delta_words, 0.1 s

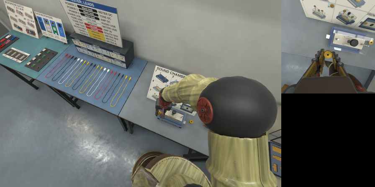R 137 839 298, 0 100 1, 99 0 -16, 27. Base. Camera 986, 0 88 48, 100 0 0

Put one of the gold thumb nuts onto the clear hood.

R right 14 up 8 away 16 ccw 2 close 8
